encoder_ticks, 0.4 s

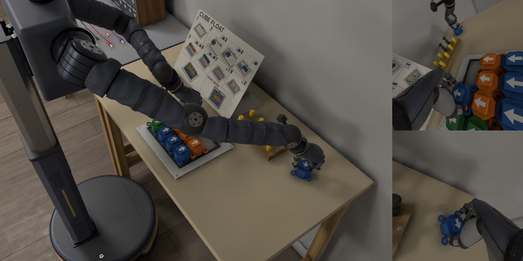R joints 51 38 -29 25 54 -39 -10, 656 -574 47, 0 0 -100, 95 -31 0, 35, tips 15 13 124, 15 81 126, 6 43 74, -10 40 66, -21 39 59. L joints 55 0 -94 88 25 -63 58, 420 -182 67, 0 0 -100, -75 66 1, 33, tips 15 -14 124, 15 -79 125, 6 -44 63, -10 -43 56, -22 -42 51. Torso joints 836. Camera -75 -1062 1089, 34 58 -74, 86 -51 0
2627,2479,1720,2329,2657,1603,1935,35,15,13,124,15,81,126,6,43,74,-10,40,66,-21,39,59,2679,2050,976,3053,2332,1329,2707,33,15,-14,124,15,-79,125,6,-44,63,-10,-43,56,-22,-42,51,836

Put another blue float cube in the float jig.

2630,2476,1720,2320,2658,1606,1929,19,15,20,124,16,74,125,6,43,72,-10,40,64,-21,39,57,2668,2051,970,3046,2321,1338,2708,18,16,-22,123,16,-70,125,6,-44,63,-10,-42,56,-21,-41,52,836
